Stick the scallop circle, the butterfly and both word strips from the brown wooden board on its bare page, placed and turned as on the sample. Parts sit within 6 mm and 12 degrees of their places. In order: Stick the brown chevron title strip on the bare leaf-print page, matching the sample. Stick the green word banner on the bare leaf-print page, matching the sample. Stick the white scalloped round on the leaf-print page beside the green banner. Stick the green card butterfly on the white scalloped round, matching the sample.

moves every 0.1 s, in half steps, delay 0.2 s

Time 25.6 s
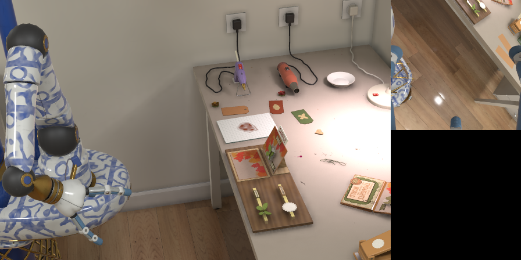C533 R428758563564568536554494416142t500418647i571541647m429541647e392660600

hold
B503500500
B512500500
B524501500
B534502500
B539502500
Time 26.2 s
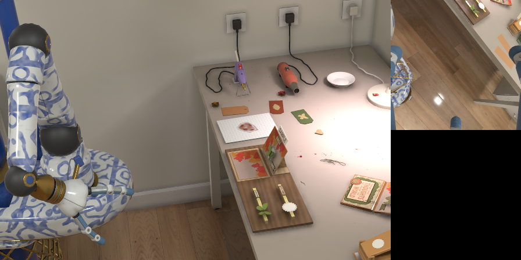C533 R431758563564568536554494416142t500418647i571541647m429541647e394660600

B540501500
B537501500
B531501500
B523501500
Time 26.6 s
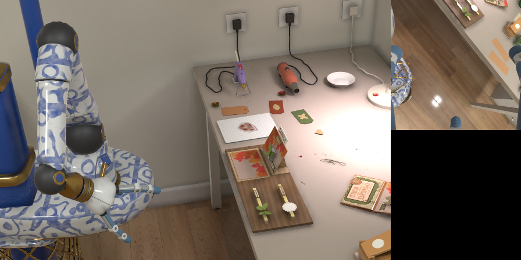C533 R448758564564568536554494416142t500418647i571541647m429541647e410660600

hold
hold
hold
hold
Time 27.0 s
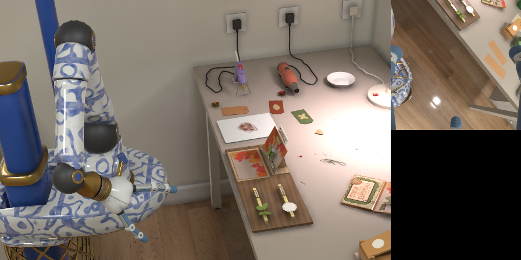C533 R455758564563568536554494416142t500418647i571541647m429541647e419660601

hold
hold
hold
hold
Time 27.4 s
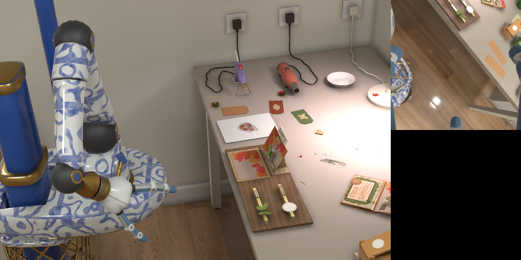C533 R455758564564568536554494416142t500418647i571541647m429541647e419660601

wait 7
R517502520499490498500t500502500i498499500m502499500
R537502543495480496500t500508500i493496500m507496500
R554504561494472494500t500512500i490494500m510494500
R563504572494468494500t500511500i491495500m509495500
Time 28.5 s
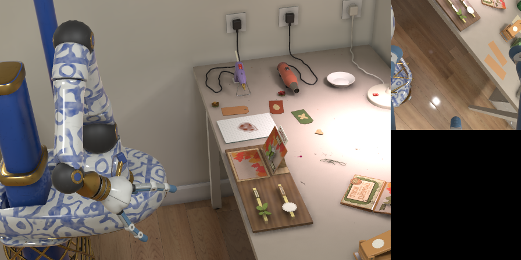C533 R456758566563568538556494418142t500418647i570541647m430541647e420660601

R569506578496466493500t500506501i491495502m509495502
R568506581495464491500t500496500i500500499m500500499
R570506579493464492500t500498499i499500499m501500499
R571506581493466492500t500500499
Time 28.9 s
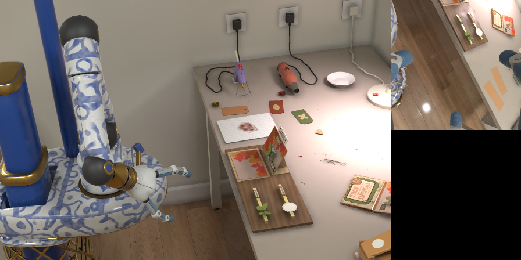C533 R469760581556567548573488433122t500431647i560534647m440534647e423659606

R571506581495466491500t500504500i498499500m502499500
R569506582496466493500t500516501i481489501m519489501
R566508584494466494500t500502500i501500500m499500500
R561510587493468492500
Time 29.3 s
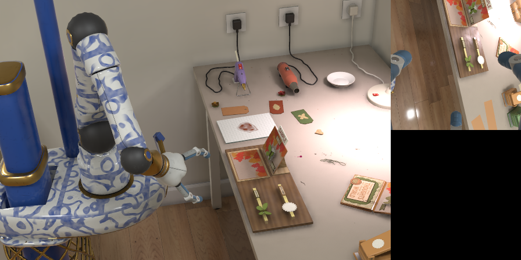C533 R484761599546567559587481455121t500430647i558534647m442534647e427658608

R555512590495468491500
R550512593495468491500
R548514593495468491500
R542514591496470493500
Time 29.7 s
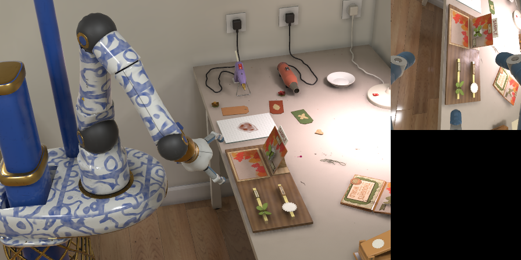C533 R497763618533568566594475479117t500433647i557533647m442533647e433659608

R536512576497476495500
R525506555497484495500
R515502529498492497500
R505500509
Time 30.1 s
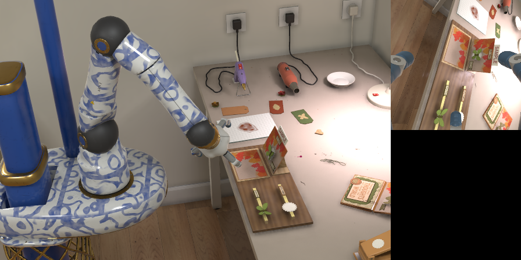C533 R505766637521569570595470501120t500432647i559534647m441534647e441661607

hold
hold
hold
hold
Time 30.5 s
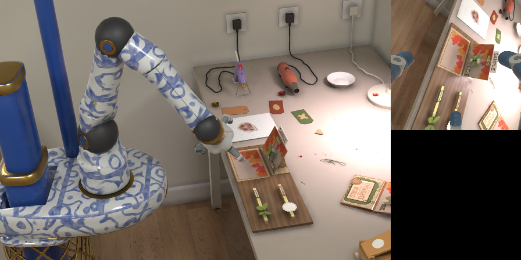C533 R507767641519569570595469505120t500432647i559534647m441534647e443662607

Re498502492
R502500499
hold
hold
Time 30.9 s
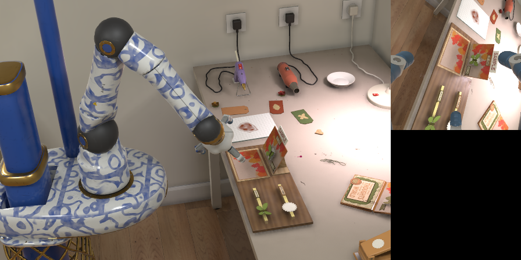C533 R507767641519569570595469504120t500432647i559534647m441534647e443662606

hold
R511506498492500502500t500505500i495497500m505497500
R523514496482500506500t500511500i490494500m510494500
R534520494472500507500t500511500i489494500m511494500
R542524492466500509500t500508500i490494500m511494500
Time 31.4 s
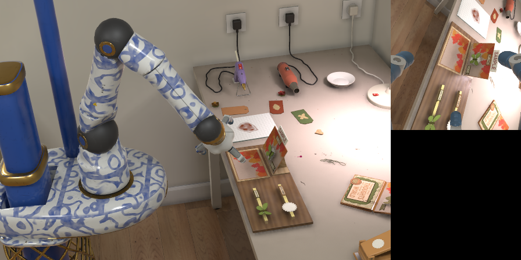C533 R508767641519571568595470505119t500433647i558534647m442534647e443662606

R544526492464502510500t500505500i489494500m511494500
R547528493464502510500t500504500i489494500m510494500
R547528493465502507500t500505500i490494496m510494496
R549532497465502507500t500507500i490494492m510494492
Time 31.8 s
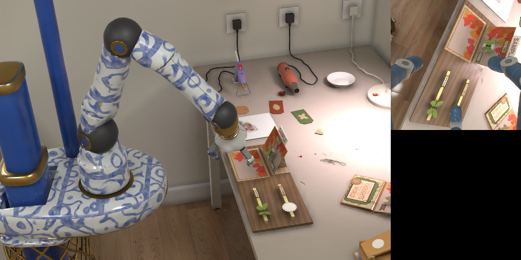C533 R517773639514585550597477511092t500444647i546526647m455526647e449663609

R556540500465502507500t500508500i489494488m511494488
R561550501467502508500t500511495i490494489m510494489
R566562505472502507500t500512491i490494493m510494493
R572570509475500505500t500512489i491495497m509495497
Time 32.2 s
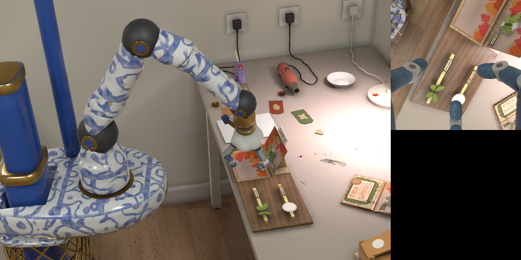C533 R527780638510596527598486514066t500452647i532518639m468519639e460668615

R572572511477500504500t500512490i497498499m503498499
R569572511479500503500t500510494i496498500m504498500
R556558509482500501500t500507497
R538540505488502500500t500505499
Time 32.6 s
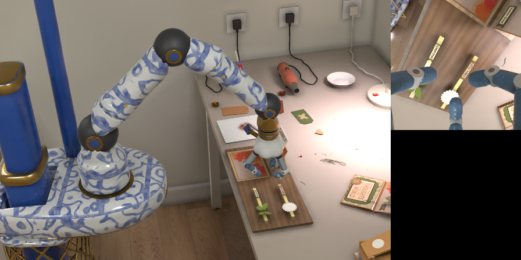C533 R542795639505599510599494515040t500467636i522513633m478513633e478680624

R518520503493502500500t500505500
R505508501497500499500t500498500i493496496m507496496
Rt500502500i500500499m500499500
Ri501500500m499500500
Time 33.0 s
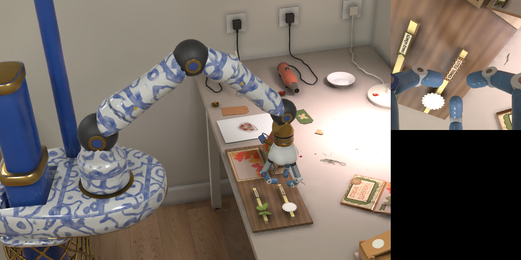C533 R551804641503600500599497515032t500475633i520512633m480512633e487690630

Ri503502502
hold
hold
hold
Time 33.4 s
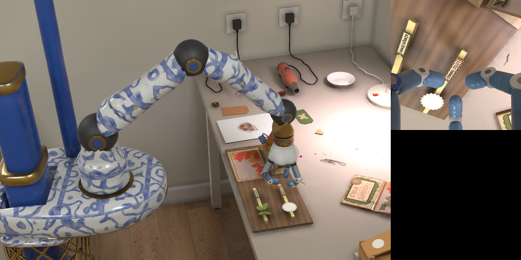C533 R551804641504600500599496515030t500477633i519511632m481511632e487690631

hold
R500516500
R500532500
R500536500
R498530501
R498522501
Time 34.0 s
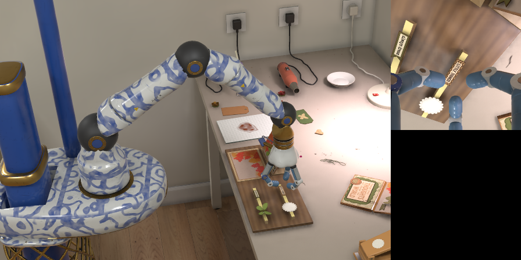C533 R551808641504600500599496515030t500477633i520512633m480511632e488692631

R500516500
hold
R499502498
hold
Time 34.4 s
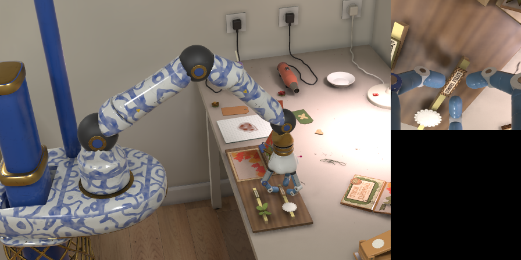C533 R551813641504600500599496515030t500477633i520511633m480511632e490695631

hold
R500500500500498500500t500503500i498498500m502499500
Rt500506500i496497500m504498500
hold
